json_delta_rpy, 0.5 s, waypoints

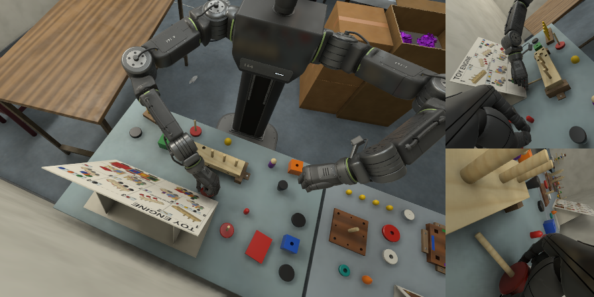R 573 -69 27, 44 1 -90, -4 100 0, 26, tips 12 13 104, 12 67 105, 5 37 59, -8 34 53, -18 33 48. L 506 203 206, 0 0 -100, -26 97 0, 0, tips 11 -31 104, 16 -40 104, 5 -37 57, -8 -35 51, -18 -33 46. Base. Camera 788 8 801, -45 -9 -89, -30 95 6

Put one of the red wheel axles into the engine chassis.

{"right": {"position": {"x": -0.2, "y": 14.5, "z": 27.9}, "rotation": {"roll": 3.5, "pitch": 5.4, "yaw": -1.7}, "grip": 0.15, "thumb": {"thumb_x": 1.4, "thumb_y": 17.8, "thumb_z": -3.4}, "index": {"index_x": 1.9, "index_y": -19.0, "index_z": -3.9}, "middle": {"middle_x": 0.0, "middle_y": 0.1, "middle_z": -4.6}, "ring": {"ring_x": 0.0, "ring_y": 0.0, "ring_z": -2.5}, "little": {"little_x": 0.1, "little_y": 0.1, "little_z": -3.5}}, "left": {"position": {"x": -0.1, "y": -0.2, "z": 0.1}, "thumb": {"thumb_x": 0.7, "thumb_y": -3.5, "thumb_z": -1.1}, "index": {"index_x": 0.0, "index_y": -0.8, "index_z": -0.1}, "middle": {"middle_x": 0.0, "middle_y": 0.0, "middle_z": -0.1}, "ring": {"ring_x": 0.0, "ring_y": -0.1, "ring_z": -0.1}, "little": {"little_x": 0.3, "little_y": 0.0, "little_z": 0.7}}}
